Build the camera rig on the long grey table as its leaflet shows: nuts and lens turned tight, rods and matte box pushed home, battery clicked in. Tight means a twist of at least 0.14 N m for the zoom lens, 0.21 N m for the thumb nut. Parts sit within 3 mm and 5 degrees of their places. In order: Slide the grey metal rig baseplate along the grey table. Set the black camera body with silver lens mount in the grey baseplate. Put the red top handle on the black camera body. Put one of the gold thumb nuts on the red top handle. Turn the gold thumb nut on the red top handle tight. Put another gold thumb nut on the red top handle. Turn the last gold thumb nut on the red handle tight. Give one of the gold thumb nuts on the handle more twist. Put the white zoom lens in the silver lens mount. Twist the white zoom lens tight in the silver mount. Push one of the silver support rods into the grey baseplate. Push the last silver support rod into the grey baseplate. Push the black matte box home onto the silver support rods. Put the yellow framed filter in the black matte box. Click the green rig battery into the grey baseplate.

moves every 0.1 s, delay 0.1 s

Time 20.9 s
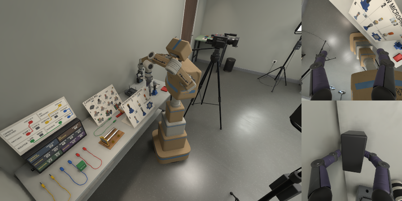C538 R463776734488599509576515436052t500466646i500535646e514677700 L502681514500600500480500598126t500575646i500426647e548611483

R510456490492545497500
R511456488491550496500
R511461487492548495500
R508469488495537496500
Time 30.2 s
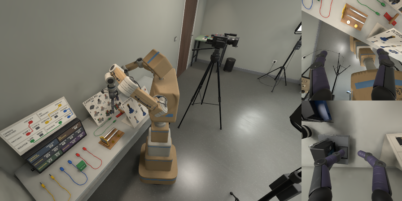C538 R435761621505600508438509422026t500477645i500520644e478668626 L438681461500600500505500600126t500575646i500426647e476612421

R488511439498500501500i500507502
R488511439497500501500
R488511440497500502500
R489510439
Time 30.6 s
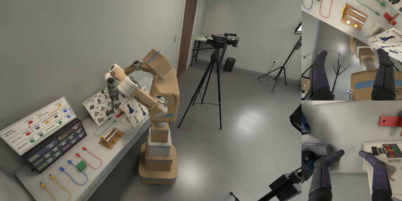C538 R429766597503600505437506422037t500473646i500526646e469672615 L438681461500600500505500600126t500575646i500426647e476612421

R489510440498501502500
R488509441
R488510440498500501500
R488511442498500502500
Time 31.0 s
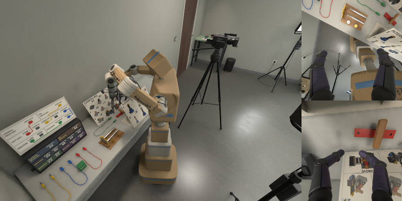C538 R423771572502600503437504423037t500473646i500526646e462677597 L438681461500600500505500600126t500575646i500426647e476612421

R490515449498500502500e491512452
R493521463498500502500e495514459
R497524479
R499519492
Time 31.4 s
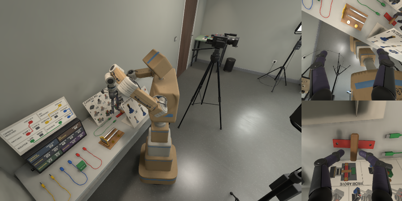C538 R420780556501600501437501423037t500473646i500527646e459683581 L438681461500600500505500600126t500575646i500426647e476612421

R501512498
hold
R502500501
hold
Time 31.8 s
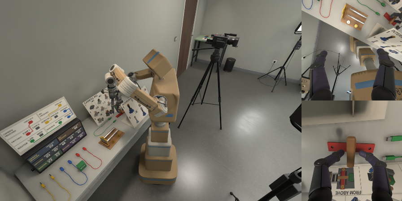C538 R420783555500600500437500422037t500473646i500527646e460686579 L439681461500600500505500600126t500575646i500426647e476612421

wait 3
R502499502
R502499503
hold
hold
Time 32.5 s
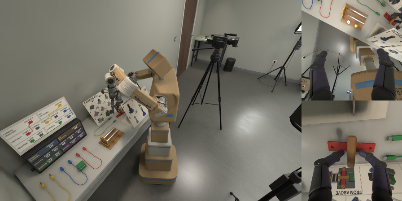C538 R419783556500600500437500422037t500473646i500527646e460686580 L438681461500600500505500600126t500575646i500426647e476612421

hold
Rt500512500i500489500
hold
Rt500512500i500488500
Rt500503499i500496499
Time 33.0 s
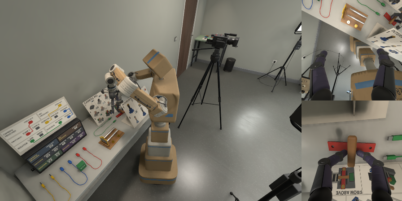C538 R419783556500600500437500422019t500483647i500518647e460686580 L438681461500600500505500600126t500575646i500426647e476612421

Rt500514493i500479490
Rt500526485i500463477
Rt500532481i500456470
Rt500530482i500457471
R502496500t500531482i500456470
R502491501
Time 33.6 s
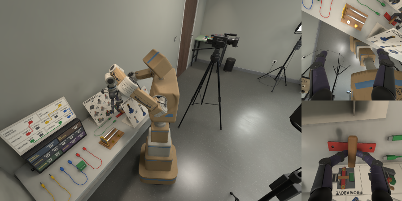C538 R420783556500600500437500422015t500485645i500516646e460686580 L438681461500600500505500600126t500575646i500426647e476612421

R503482504500503500500
R505472510500509500500
R507466521500515500500
R510463533500519500500e504477540
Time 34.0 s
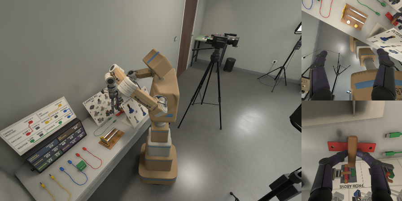C538 R420775559500600500431500428015t500485645i500517646e460680589 L438681461500600500505500600126t500575646i500426647e476612421

R512465544499520500500e507471545
R514469549499520499500e511472543
R514472552500520499500e516472540 Le498500501
R515474554500520499500e518477540
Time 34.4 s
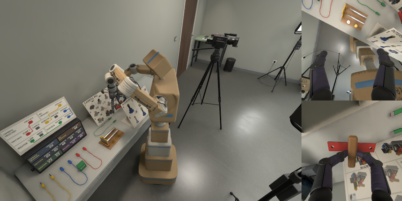C538 R425762577499600500413499450015t500485645i500516646e465668608 L439681461500600500505500600126t500575646i500426647e476612421

R515476554500520499500e522480535
R514477553500521499500e522482530
R514478554500522499500e524485529
R514479555500523500500e525489527
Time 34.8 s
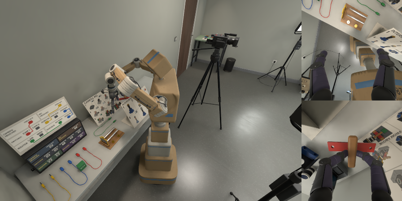C538 R430753599500600500403500478015t500485645i500516646e476661623 L439681461500600500505500600126t500575646i500426647e476612421

R514481556501523500500e524489523
R514482556501523500500e521491518
R514485556501522499500e519494515
R513487555500522500500e515497511
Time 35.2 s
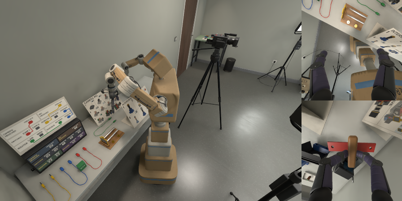C538 R436746623500600500401500510015t500485645i500516646e486657632 L439681461500600500505500600126t500575646i500426647e476612421

R514489556501522500500
R515491557501522500500
R513495552501523500500
R511502545501523499500
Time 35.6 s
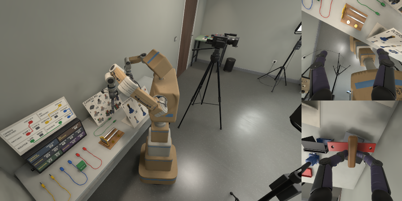C538 R441743646500600499409500541015t500485645i500516646e491658636 L439681461500600500505500600126t500575646i500426647e476612421

R508505532501520500500
R505505518501513500500
R503503506501507500500
R502501500
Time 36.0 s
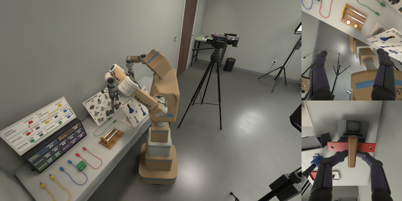C538 R443746658500600499421501562015t500485645i500516646e489661635 L438681461500600500505500600126t500575646i500426647e476612421

hold
hold
hold
hold
hold
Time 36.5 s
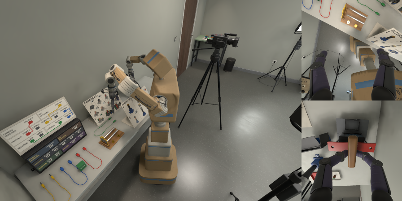C538 R444746659500600500422501563015t500485645i500516646e489661635 L439681461500600500505500600126t500575646i500426647e476612421

R501497496
hold
hold
R502498498
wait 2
R502499498
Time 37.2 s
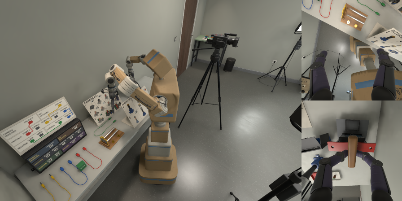C538 R443746658500600500422500563015t500485645i500516646e490661635 L439681461500600500505500600126t500575646i500426647e476612421

R503501498501500502500
R504504498
R504506499
R502509498
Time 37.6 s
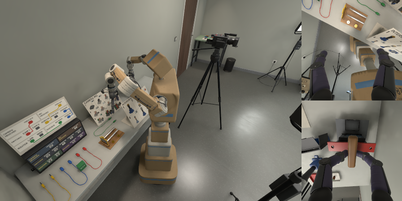C538 R444748658499600500422499563015t500485645i500517645e492662636 L439681461500600500505500600126t500575646i500426647e476612421

R501510498
R501509498
R502507498500500501500
R502504499
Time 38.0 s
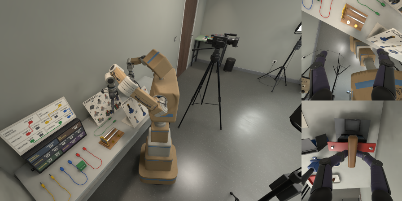C538 R444753658498600500422499563015t500485645i500517646e491664636 L438681461500600500505500600126t500575646i500426647e476612421

R502500499
hold
hold
R501498499
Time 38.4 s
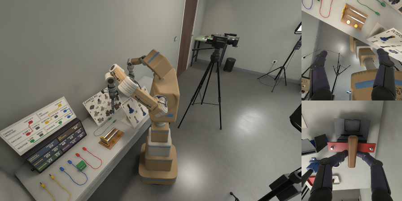C538 R444753658498600500422498563015t500485645i500517645e491664636 L439681461500600500505500600126t500575646i500426647e476612421

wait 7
Rt500526486i500460475
Rt500512495i500481492
Rt500499500i500501500
Rt500497500i500502500
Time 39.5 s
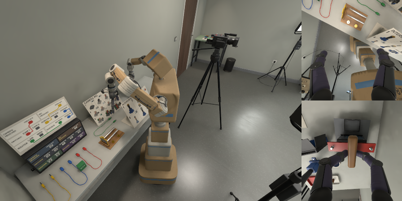C538 R444753658498600500422498563017t500484645i500517646e491664636 L439681461500600500505500600126t500575646i500426647e476612421

Rt500496500i500504500
Rt500497500i500503500
hold
Rt500498500i500502500
R502497498t500497500
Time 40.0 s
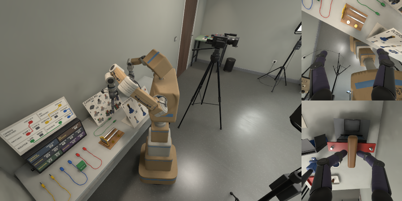C538 R444753658498600500422498563025t500480645i500521646e491664636 L439681461500600500505500600126t500575646i500426647e476612421

R502494498t500497501i500502501
R503489498500499500500t500494501i500505501
R503482496500493500500
R502476492500484500500t500496500
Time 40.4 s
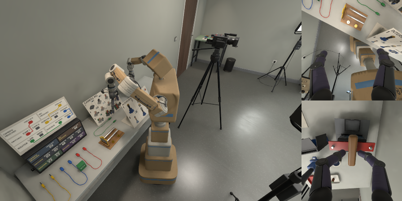C538 R444750658498600500420498560034t500474646i500525647e493662637 L438681461500600500505500600126t500575646i500426647e476612421

R502479481501470499500
R503486470501457499500
R503494460501450499500
R503500453500447499500e500493499
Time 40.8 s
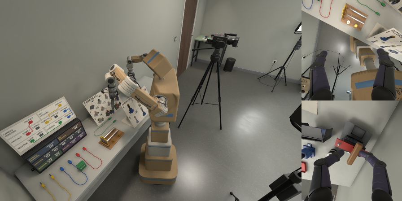C538 R444744647498600501400498510037t500472646i500527647e496659638 L439681461500600500505500600126t500575646i500426647e476612421

R502505450500445499500
R502509451500446499500
R503513450500445499500
R503515452499446500500
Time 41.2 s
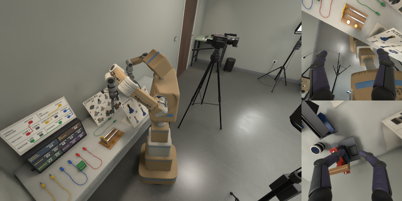C538 R445748628499600501422500437038t500472646i500527647e494657637 L438681461500600500505500600126t500575646i500426647e476612421

R503516452499445500500e482499488
R502515453500446499500e477499484
R502515451500445499500e476507484
R502515452499446500500e477510483
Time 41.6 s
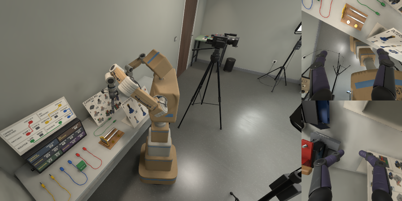C538 R445755608500600501490501401038t500472646i500527647e485658632 L439681461500600500505500600126t500575646i500426647e476612421

R503515454499447500500
R503514456500448500500
R502510464500459500500
R502507474500471500500
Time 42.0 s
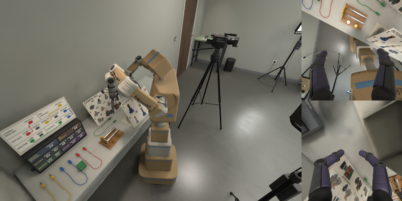C538 R445761591500600500557500417038t500472646i500527647e476661623 L438681461500600500505500600126t500575646i500426647e476612421

R502502487500485500500
R502500495500494500500
hold
hold
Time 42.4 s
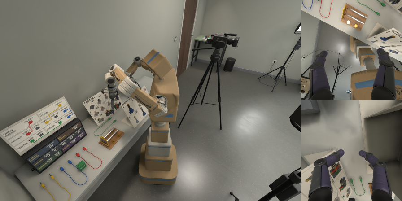C538 R446762588500600501567500426038t500472646i500527647e474661621 L439681461500600500505500600126t500575646i500426647e476612421

hold
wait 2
R500499500
hold
R501498500
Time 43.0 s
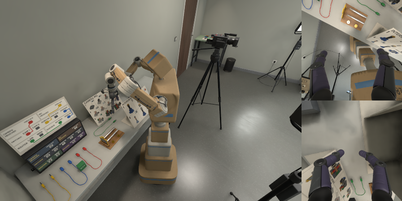C538 R445763588500600500567500426038t500472646i500527647e474662621 L439681461500600500505500600126t500575646i500426647e476612421

hold
hold
B501502502
B507510513
B515523528
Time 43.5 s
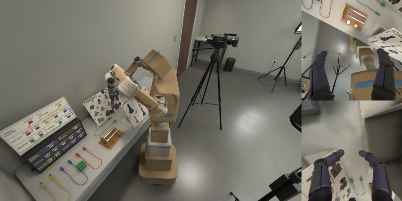C538 R445762587500600500567500426038t500472646i500527647e472661619 L439681461500600500505500600126t500575646i500426647e476612419

B522536543
B527545553
B530550560
B529549559
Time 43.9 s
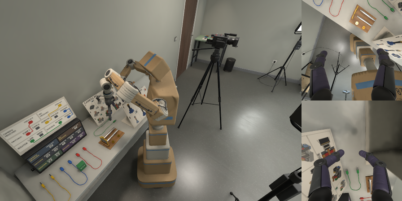C538 R424762560500600501576500435038t500472646i500527647e445661592 L434681433500600500492500600126t500575646i500426647e478612395

B526543553
R504499504 B521534541
B513520525
hold
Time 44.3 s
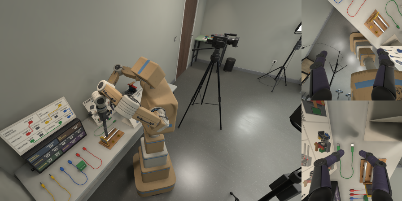C538 R408762528500600501584501446038t500472646i500527647e427661569 L435681404500600500478500598126t500575646i500426647e483612376

hold
hold
hold
hold
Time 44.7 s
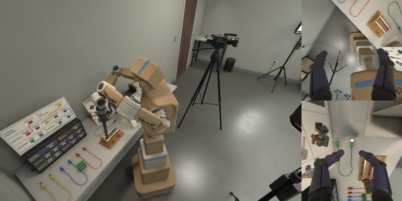C538 R407762528500600500585500447038t500472646i500527647e426661568 L436680405500600500478500597126t500575646i500426647e483612376

hold
hold
hold
R504501493500493500500
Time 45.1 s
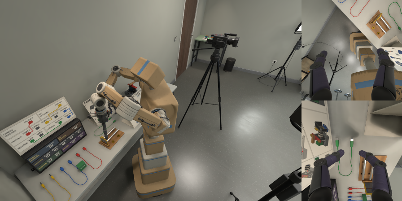C538 R407762527500600500585500447038t500472646i500527647e426661568 L435681404500600500478500597126t500575646i500426647e483612376

R507504483500484500500
R512508468500470500500
R516510456500459500500
R519513449500452500500
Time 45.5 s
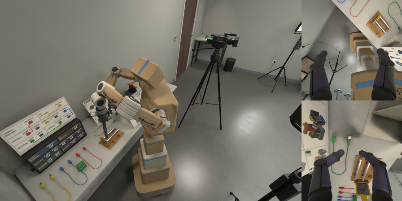C538 R410765519500600500597500474038t500472646i500527647e422663558 L435681404500600500478500597126t500575646i500426647e483612376

R520514446500449500500e490507444
R520514447499449500500e494505444
R520514448499448500500e499512447
R519514450499449500500e503516451
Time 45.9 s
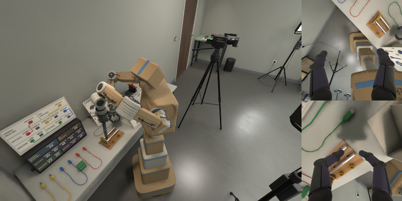C538 R418772497500600500589500545038t500472646i500527647e419667535 L435681404500600500478500597126t500575646i500426647e483612376

R519514452500449500500e507514449
R517514456499450501500e509514456
R514513465499454501500e510514465
R509509477499464500500e508510477
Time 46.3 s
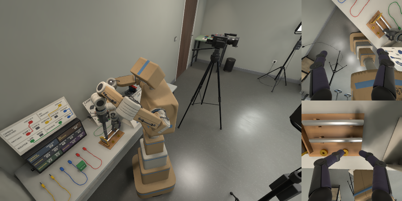C538 R424778478500600500538500592038t500472646i500527647e423673517 L435681403500600500478500597126t500575646i500426647e483612376

R505505487499476500500e505505486
R503503496499489501500
R501500500499496501500
hold
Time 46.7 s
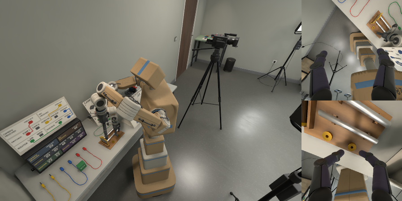C538 R426781472500600500509500600038t500472646i500527647e424674513 L435681403500600500478500597126t500575646i500426647e483612376

R500498502500500500500
R501498501
hold
R501500501
R501503501
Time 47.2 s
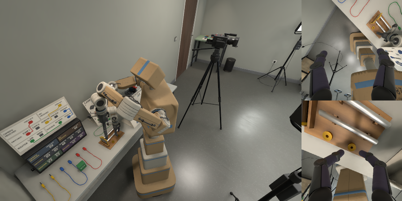C538 R426780473500600500509500600038t500472646i500527647e424674513 L435681403500600500478500597126t500575646i500426647e483612376

R501508501e501512502
R501515501e502520502
R501521501e504523500
R501518500e505518497
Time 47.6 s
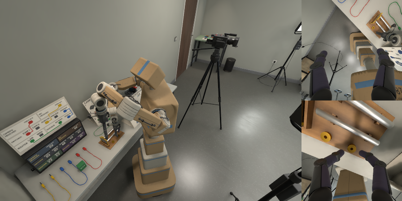C538 R426785473500600500509500600038t500472646i500527647e425681513 L435681403500600500478500597126t500575646i500426647e483612376

R501511501e503513500
R502505501
hold
hold
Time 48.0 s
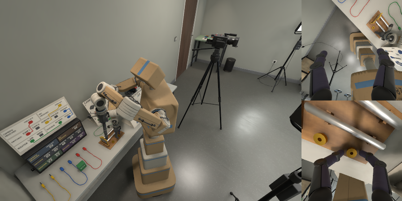C538 R426790473500600500509500600038t500472646i500527647e426684513 L435681403500600500478500597126t500575646i500426647e483612376

hold
hold
hold
R500499502
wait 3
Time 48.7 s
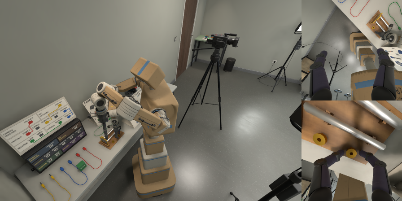C538 R426790473500600500509500600038t500472646i500527647e426684514 L435681404500600500478500597126t500575646i500426647e483612376

Rt500511500i500488500
hold
Rt500508500i500492499
Rt500508497i500487495
Rt500520491i500469484
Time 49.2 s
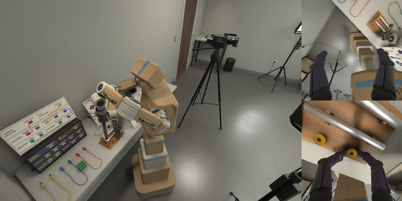C538 R426790473500600500509500600023t500480646i500520647e426684514 L435681403500600500478500597126t500575646i500426647e483612376

Rt500531483i500456471
R501496501t500532481i500455469
R501492501t500532481i500454469
R498485505500499500500t500532482
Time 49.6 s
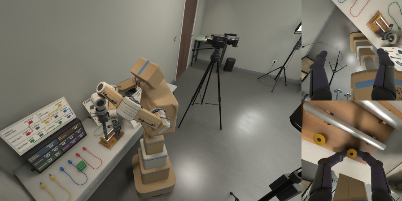C538 R426790473500600500509500600019t500482645i500518646e425683514 L435681403500600500478500597126t500575646i500426647e483612376

R495477511500496500500t500531483
R489473522500493500500
R482471533500491500500
R477472543500491500500
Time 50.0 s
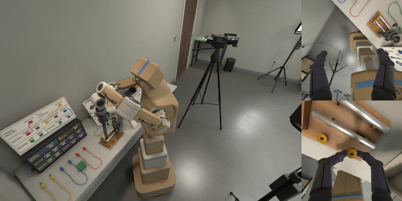C538 R423781479499600500502500600019t500483645i500518646e421674523 L435681403500600500478500597126t500575646i500426647e483612376

R475475546500491499500
R474477548501491499500
R474478547501491500500
R474477547500492500500e503486542
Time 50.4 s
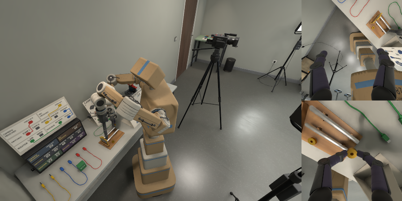C538 R412771498500600500489500599019t500483645i500518646e420664541 L435681404500600500478500597126t500575646i500426647e483612376

R476479544500492500500
R480482538501493500500
R485486527501495500500
R493492515
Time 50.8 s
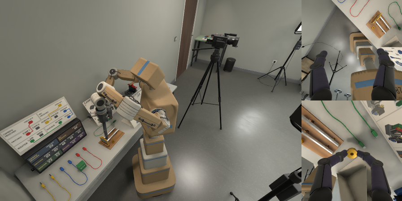C538 R402763515500600500478500598019t500483645i500518646e422660554 L435681404500600500478500597126t500575646i500426647e483612376

R498496506
R501498501
hold
hold
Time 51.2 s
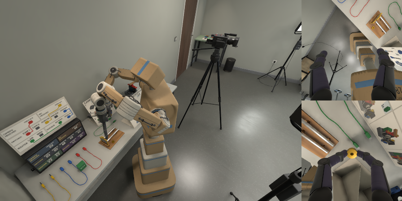C538 R401762517500600500478500597019t500483645i500518646e422659555 L435681404500600500478500597126t500575646i500426647e483612376

hold
hold
R502499499
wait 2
R501498499
hold
